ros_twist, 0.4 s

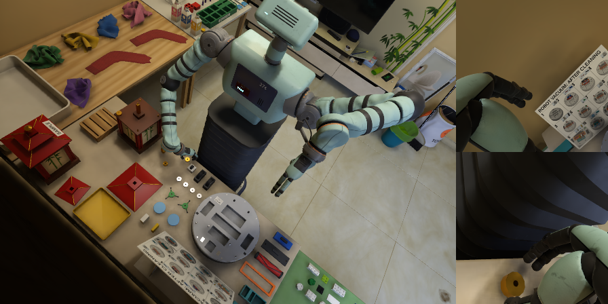R 227 -131 30, 0 1 -100, -68 73 1, 42, tips 13 13 105, 20 67 105, 5 68 105. L 365 293 640, 1 0 -100, -100 -1 -1, 81, tips 13 10 103, 18 -89 104, 3 -90 105. Base. Camera 816 234 1320, -51 -15 -85, -59 77 22

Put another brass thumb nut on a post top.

right_twist: {linear: {x: -0.001, y: 0.001, z: -0.037}, angular: {x: -0.02, y: -0.01, z: 0.00}}
right_gripper: {position: 0.044}
right_thumb: {thumb_x: 0.000, thumb_y: 0.000, thumb_z: 0.000}
right_index: {index_x: 0.000, index_y: 0.000, index_z: 0.000}
right_middle: {middle_x: 0.000, middle_y: 0.000, middle_z: 0.000}
left_twist: {linear: {x: 0.000, y: 0.001, z: 0.000}, angular: {x: 0.00, y: 0.00, z: 0.00}}
left_gripper: {position: 0.081}
left_thumb: {thumb_x: 0.000, thumb_y: 0.000, thumb_z: 0.000}
left_index: {index_x: 0.000, index_y: 0.000, index_z: 0.000}
left_middle: {middle_x: 0.000, middle_y: 0.000, middle_z: 0.000}
cmd_vel: {linear: {x: 0.000, y: 0.000}, angular: {z: 0.000}}
